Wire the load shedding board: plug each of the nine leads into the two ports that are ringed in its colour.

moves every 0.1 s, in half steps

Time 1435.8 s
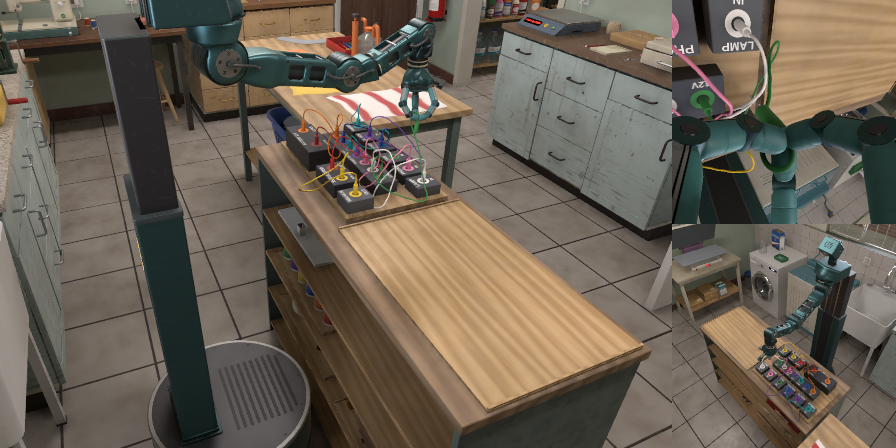C532 R559651620507580440502440420000t500494635i508505637m491505638e503612604

R470512591480448479500
R466518590485446483500
R465524589489444489500
R467536584491442494500
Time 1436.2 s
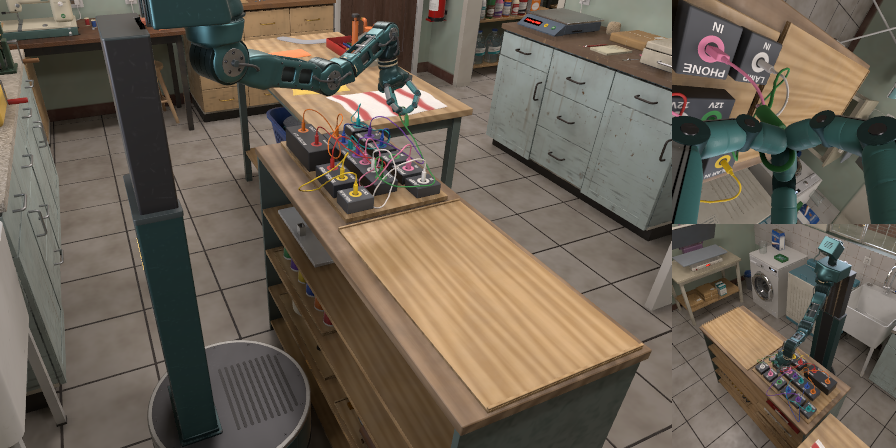C532 R553654640541570442524430433000t500494635i508505637m491505638e490619616

R470552576494442500500
R480574557499448508500
R489590532503456514500
R498586510506468513500t500508494i484491487m516491487
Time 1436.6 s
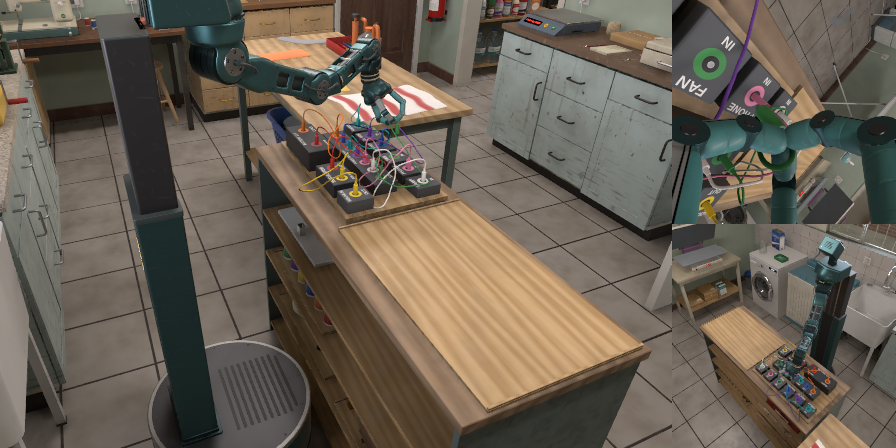C532 R549670654558571460551430450000t500494635i508505637m491505638e484628617

R504568495505480509500i485491487m515491487
R502536494502492505500t500507495i486492488m514492488
R499512497
R500500500
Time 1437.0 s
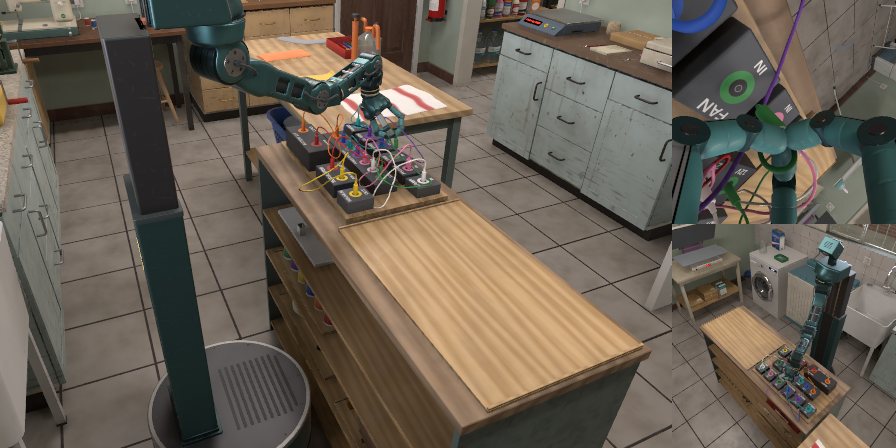C532 R549679653558574467558433453000t500494635i508505638m491505638e483632614

R500500500500500500500
R500500500502500501500
R500512500513500510500
R501526503527500519500
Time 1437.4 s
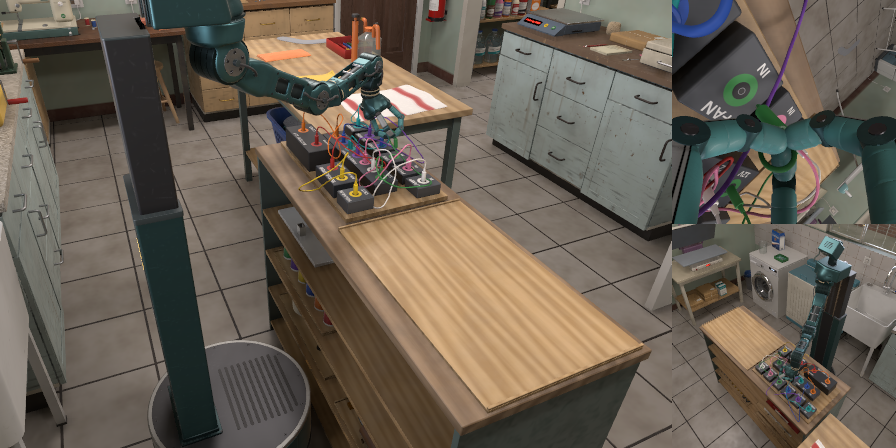C532 R549680654556577470560437451000t500494635i508505638m491505638e484633613

R501522503521500517500
hold
R499500502502500501500
R497500501
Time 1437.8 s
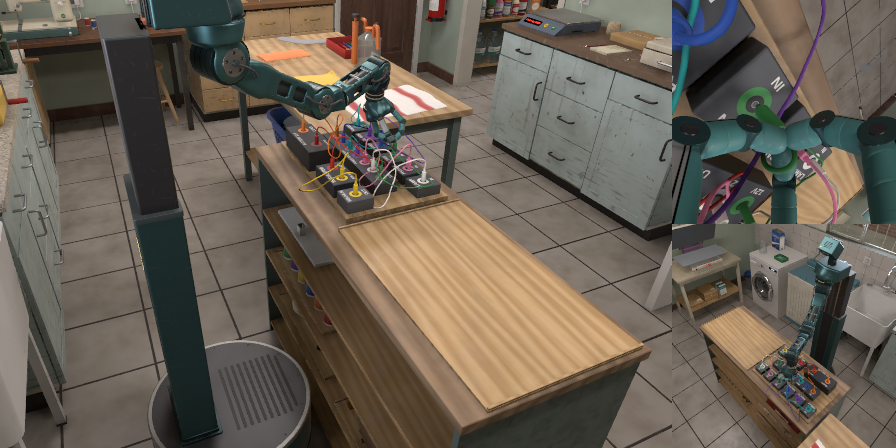C532 R549683654550584478564447445000t500494635i508505638m491505638e486634610

hold
hold
R503502497
R504506495
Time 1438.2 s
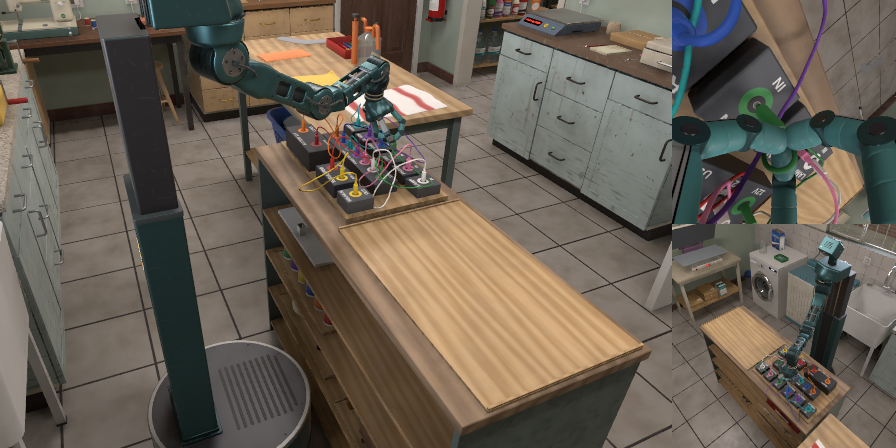C532 R549684654550584478564447445000t500494635i508505638m491505638e486634610

R504508495
R501508496
R501506496
R502506494
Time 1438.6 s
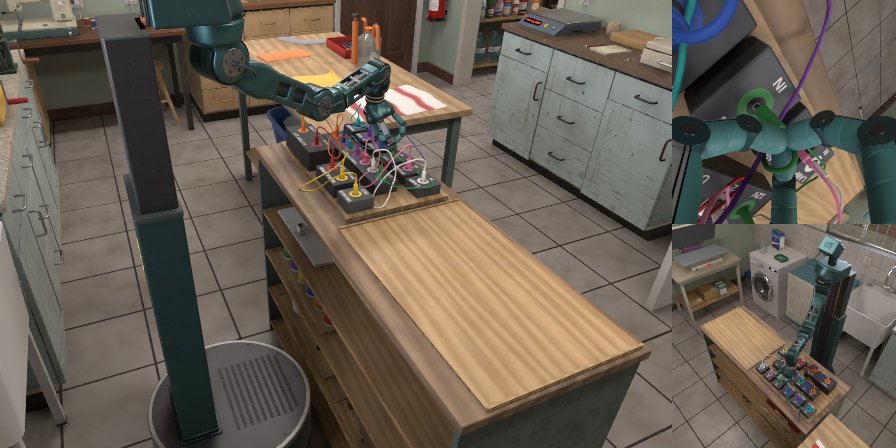C532 R550685653550583478564447445000t500494635i508505638m491505638e486635609

R501506496
R501506498
R500506500t500508494i484491487m516491487
Rt500509493i483490485m517490485
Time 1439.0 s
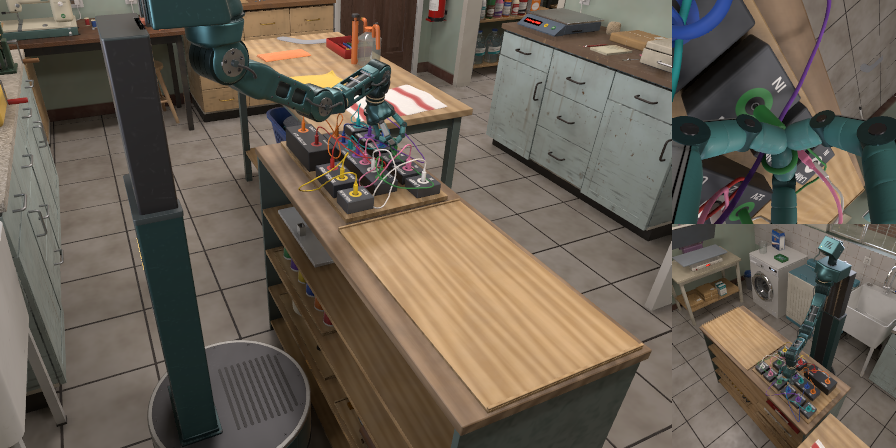C532 R550686653551583478564447445000t500494635i508505637m491505638e486635609

Rt500510492i481489483m519489483
hold
R498506499
R497510501
R497514501
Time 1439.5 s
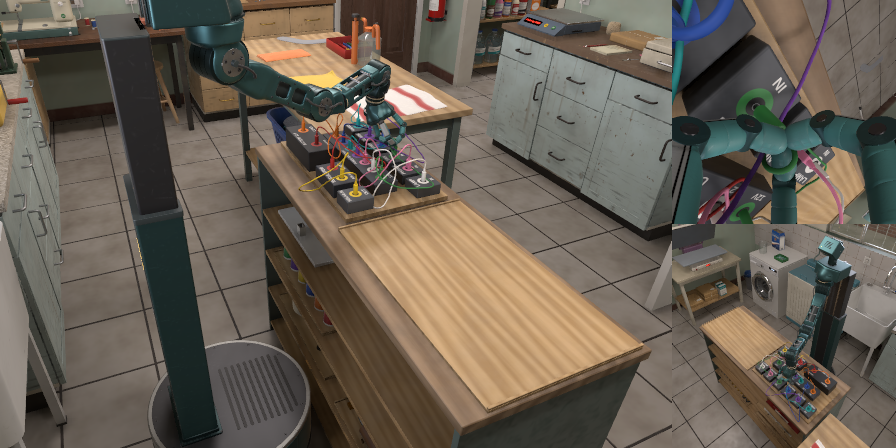C532 R550686653551583478564447445000t500494635i508505637m491505638e486635609

R497516501
R498520499
R500524500
R500528500
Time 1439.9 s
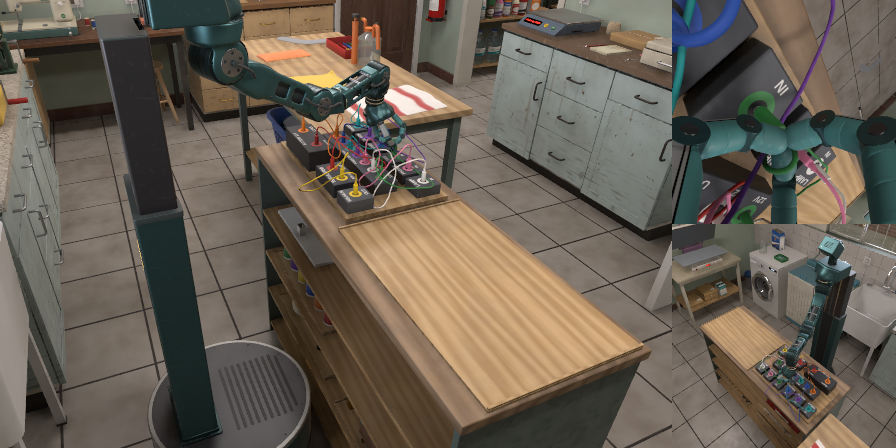C532 R550687653551583478564446445000t500494635i508505637m491505638e486635609

R498530499
R497532497
hold
hold
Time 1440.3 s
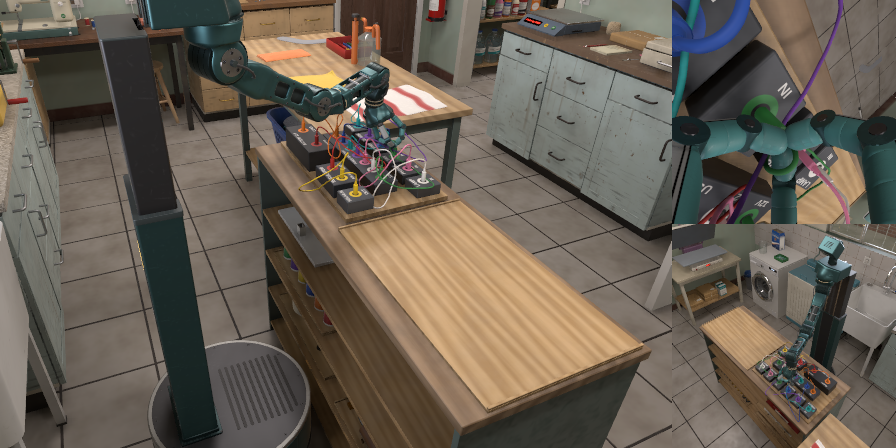C532 R550688653551583479563446444000t500494634i508505637m491505637e486635609

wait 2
R501514498
R501506498
R501504498
hold
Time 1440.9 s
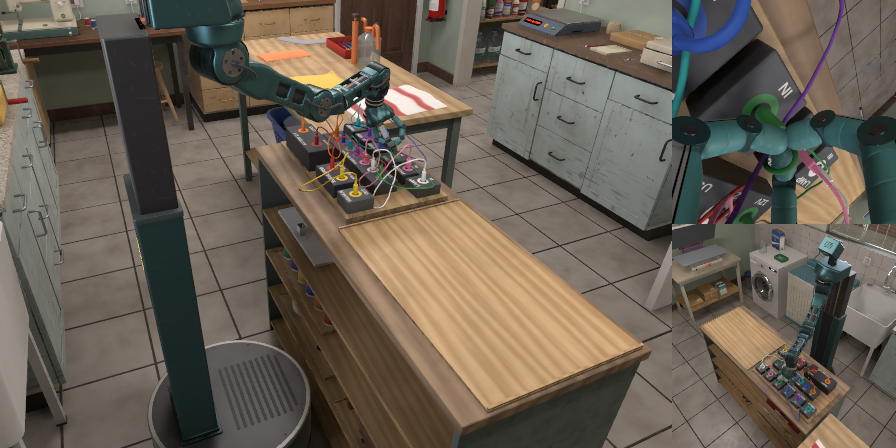C532 R550688653551583478564447445000t500494635i508505637m491505638e486635609

hold
R501502498t500507494i484491486m516491486
R501500498t500495498i497498493m503498493
R501498498t500481502i513507498m487507498
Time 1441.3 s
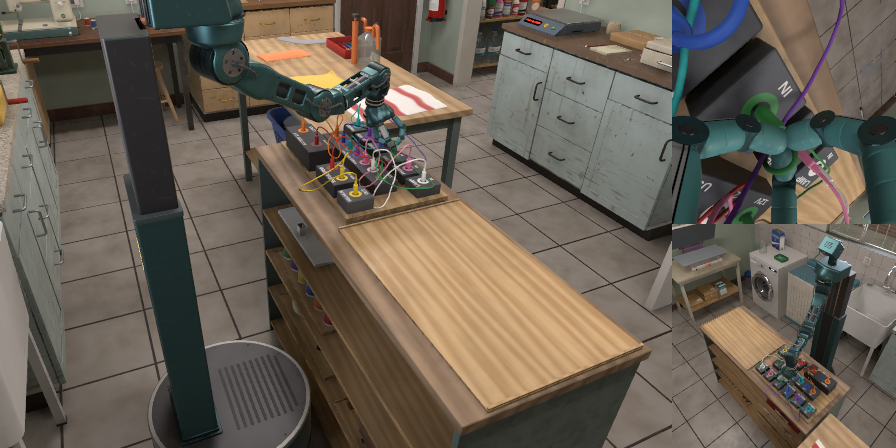C532 R550688653550584478564447445001t500492634i508505636m491505636e486635609

Rt500476502i519511499m482510499
R499494497i521512501m480512501
R498494495i512507501m488507501
R498496495i504502501m496503501
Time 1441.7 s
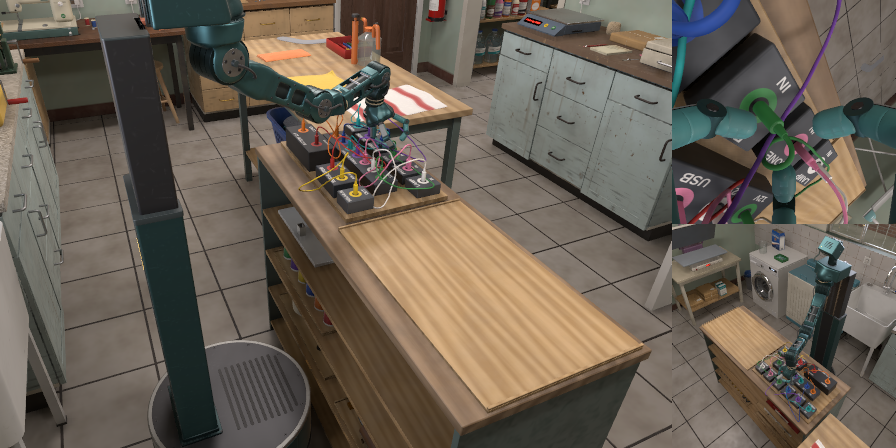C532 R550687652550583478564447445046t500470636i527516636m473516636e486636609

R500498496
hold
R499500497
hold
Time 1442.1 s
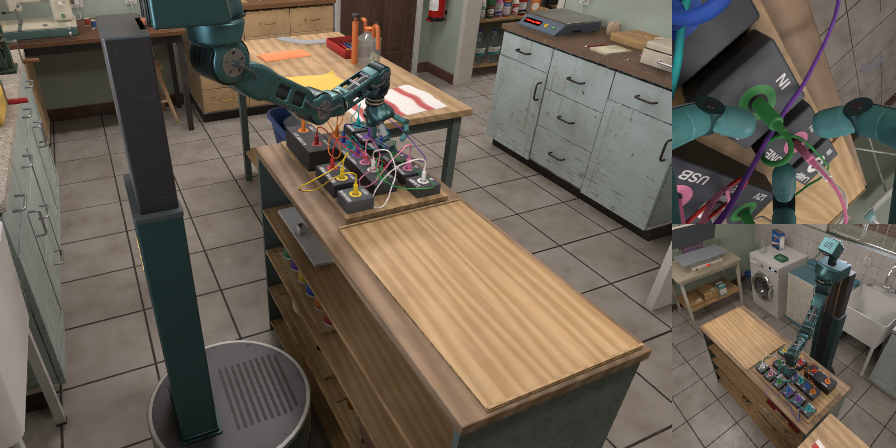C532 R549687652550584478564447445045t500469636i527515637m473516637e486637608

R499500497
hold
hold
hold
R496492499
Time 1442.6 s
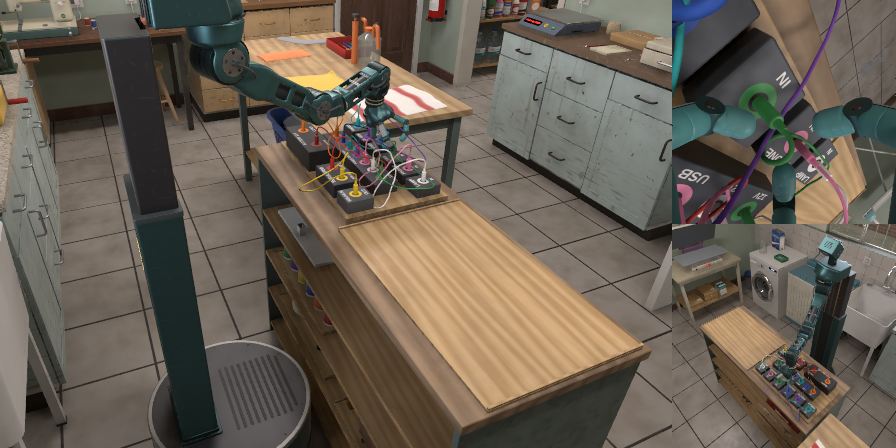C532 R549686651550584478564447445045t500469636i527515637m473516637e485637608

R492484499
R488474502
R488466504
R487454506503506497500
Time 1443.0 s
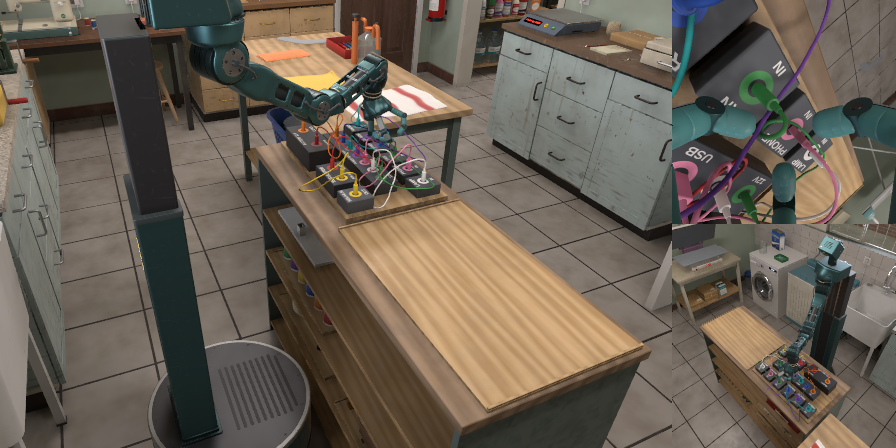C532 R547680652551583478564447444045t500469636i527515637m473516637e485638608

R484444507505516493500
R485428505506524490500
R487420506509526488500
R492446503507518492500
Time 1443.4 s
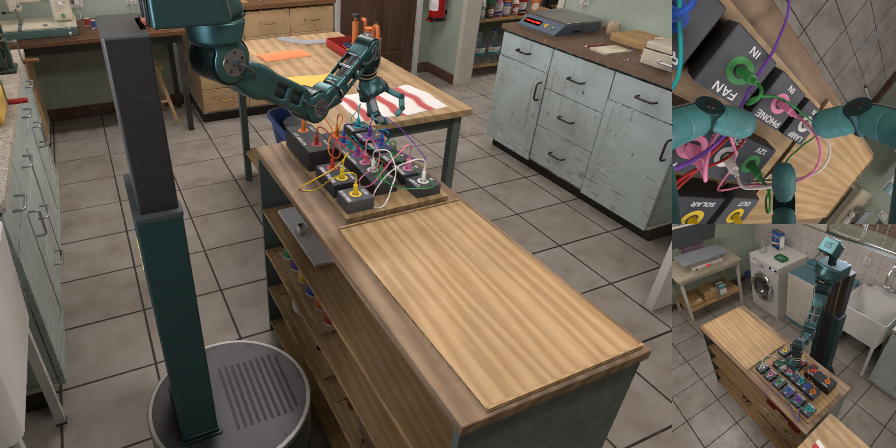C532 R544665653553581475550446432045t500469636i527515637m473516637e483637611

hold
hold
hold
hold
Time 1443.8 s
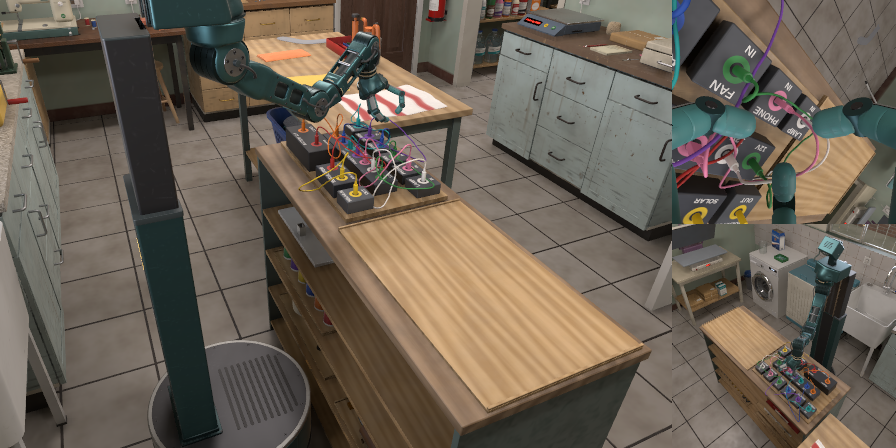C532 R544664653553581474548446431045t500469636i527515637m473516637e483636611

R489474506504508491500
R473450513510516480500
R453440527514514475500
R434442541517506474500
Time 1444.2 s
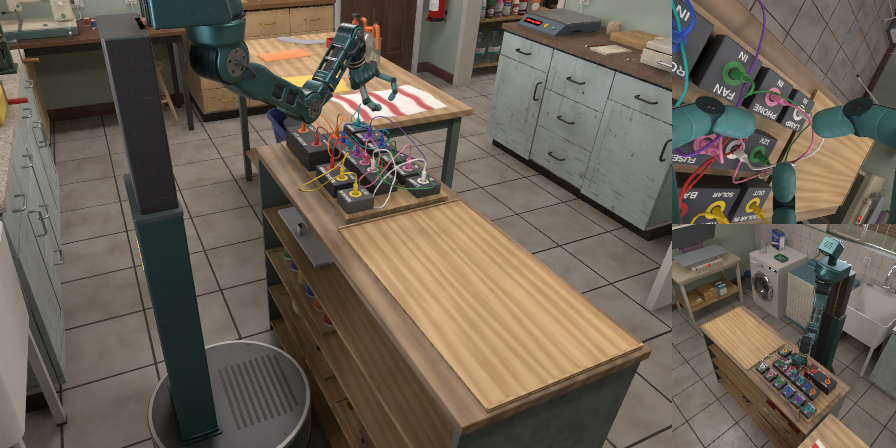C532 R537653657562575476535447423045t500469636i527515637m473516637e478639614

R424454552513494477500
R420468556508484480500
R418478560502476484500
R418484560499472487500
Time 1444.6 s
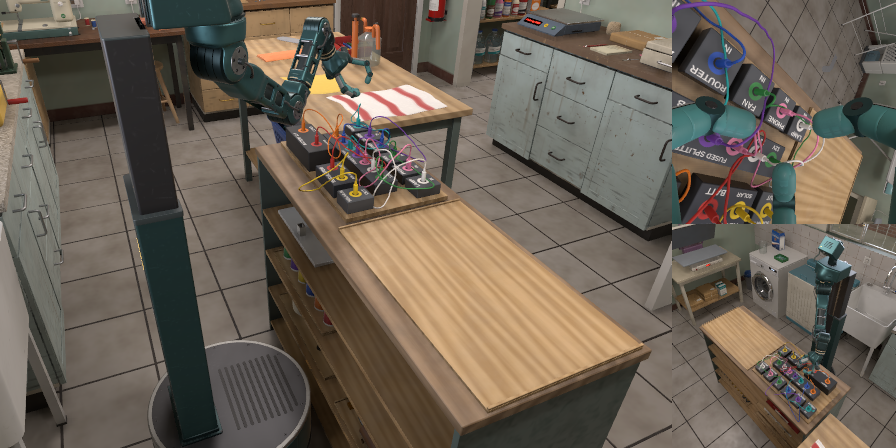C532 R519646671574566489538446425045t500469636i527515637m473516637e465642618

R417490562496468488500
R417494562494466489500
R417496564493464491500
R418498565492464493500
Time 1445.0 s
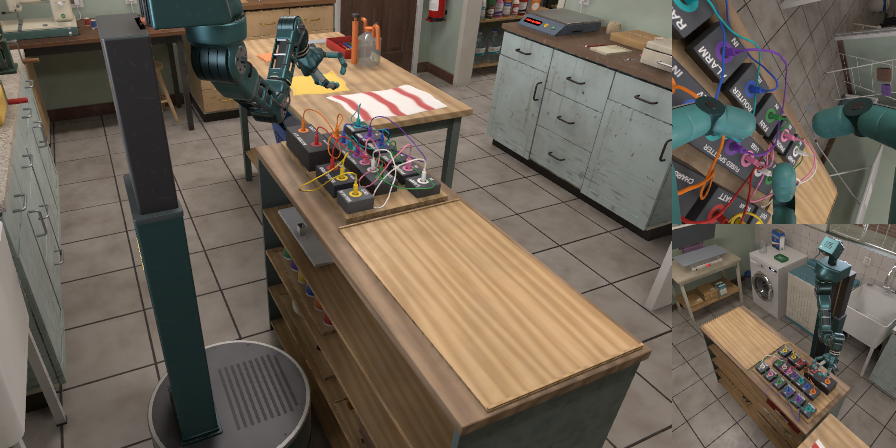C532 R501645685580560506551439439045t500469636i527515637m473516637e453643622

R420500565491466494500
R423500564491466494500
R436500552493470497500
R453500537494476500500
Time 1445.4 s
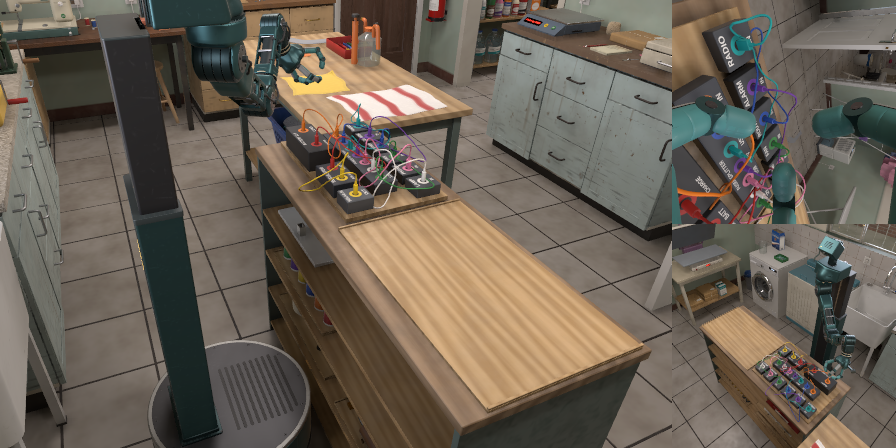C532 R486645698579558521561434456045t500469636i527515637m473516637e445640626

R475500520
R493500506500496500500
hold
hold
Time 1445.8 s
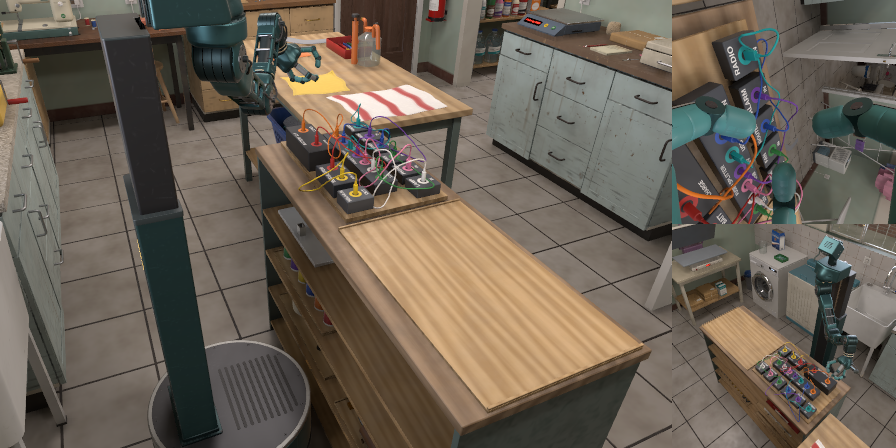C532 R484645700578558524562433459045t500469636i527515637m473516637e444639627

hold
hold
R477500508501492498500
R453500520503484497500
R434502530505478493500
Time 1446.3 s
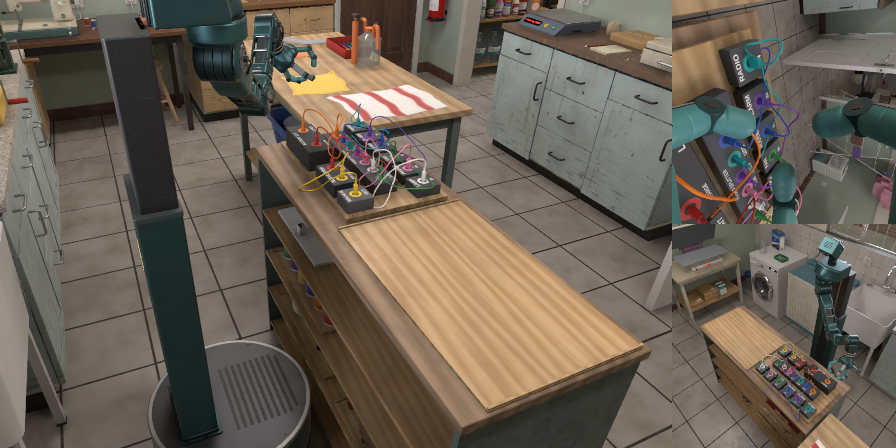C532 R479645702577557529564433462045t500469636i527515637m473516637e441640626

R426502535506472491500
R421502536504468491500
R424502534504470491500
R439504530503474493500
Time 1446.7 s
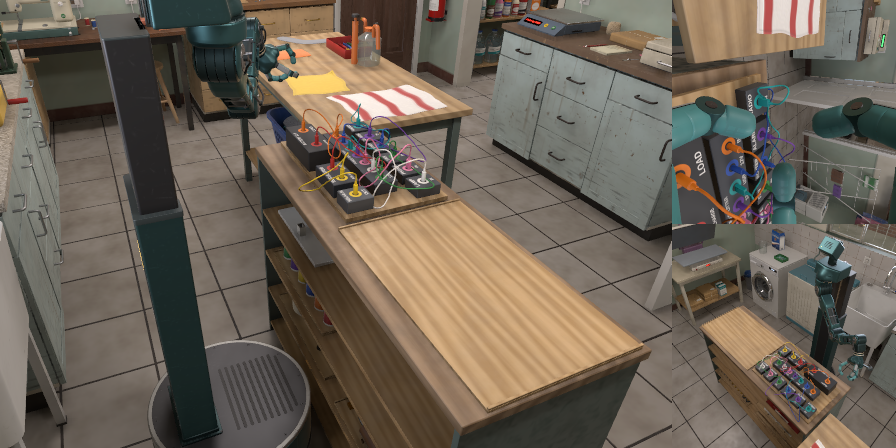C532 R462645710572551547566430474045t500469636i527515637m473516637e434642625

R455502521501480496500
R476500512
R492500503
R500500500
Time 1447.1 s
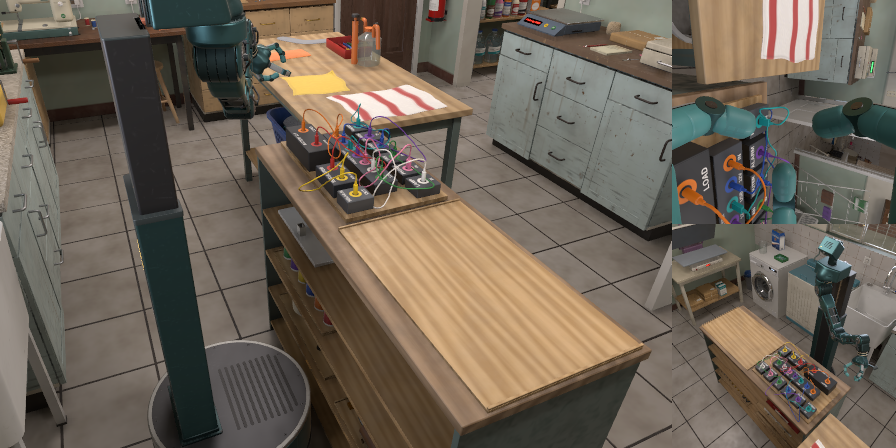C532 R456645714569549554567429480045t500469636i527515637m473516637e431642625

hold
hold
hold
hold
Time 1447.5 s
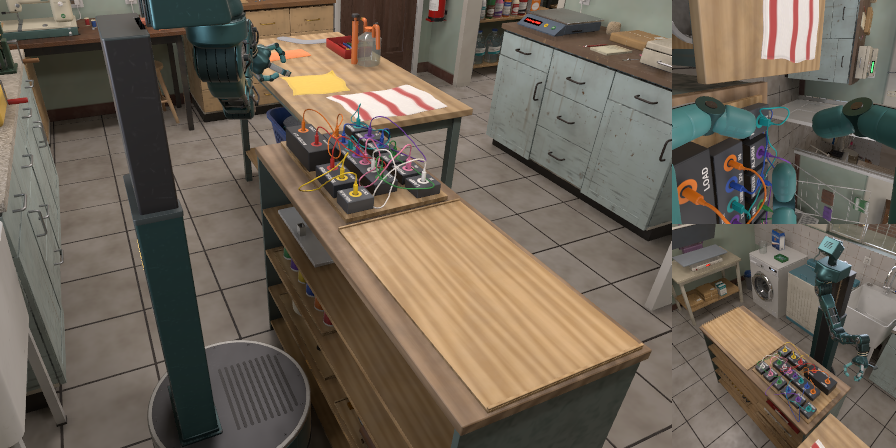C532 R456645714569549554567429480045t500469636i527515637m473516637e431642625

hold
hold
hold
hold
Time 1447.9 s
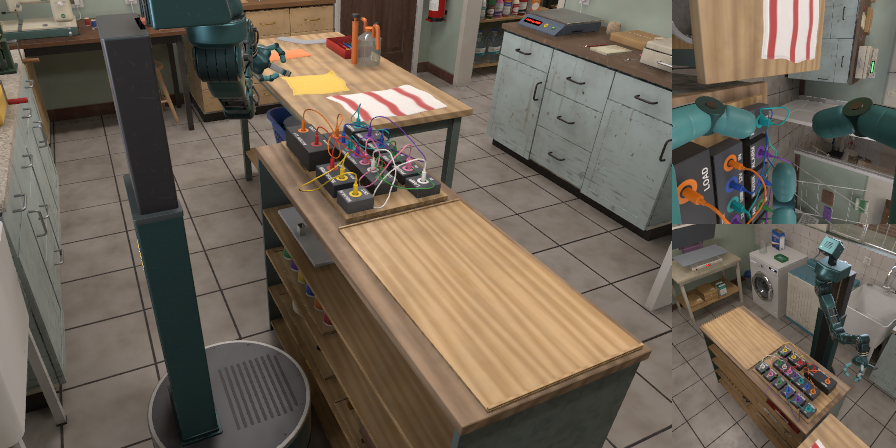C532 R456645714569549554567429480045t500469636i527515637m473516637e431642625

done
